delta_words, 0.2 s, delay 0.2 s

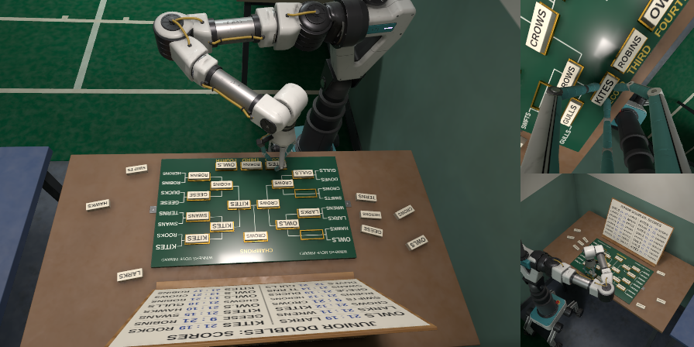R 123 914 571, 0 100 -1, -9 1 100, 28, tips 0 -23 199, 17 10 199, -16 9 198. Base. Camera 1743, 7 87 50, 100 -8 0

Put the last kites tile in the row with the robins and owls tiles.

R right 1 down 1 tipaway 0 open 5t500497500i503501500m498501500 B500500500
